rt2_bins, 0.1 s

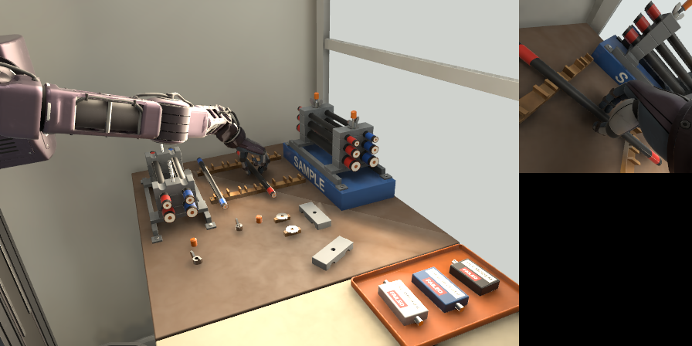R 592 137 23, 0 0 -100, 100 0 0, 24, tips 13 21 105, 20 58 105, 5 58 105, -8 34 56, -18 33 50. Base. Camera 284 -857 529, 28 85 -44, 94 -34 -7

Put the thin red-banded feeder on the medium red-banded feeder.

0 128 128 128 128 128 128 207 128 128 128 128 127 128 128 128 128 128 128 128 128 128 128 128 128 128
